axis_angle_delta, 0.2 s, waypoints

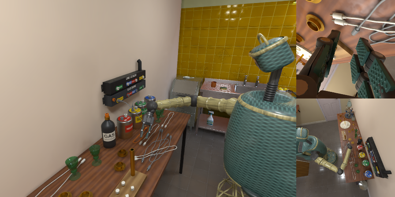R 718 45 141, -6 65 -76, -89 -38 -26, 30. Base. Camera 256 916 804, 42 -84 -35, -89 -45 1

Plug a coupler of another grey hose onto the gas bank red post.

position: -2.0 4.1 -3.1; rotation: 0.23 0.94 -0.26 13.5
base: 0.0 0.0 0.0
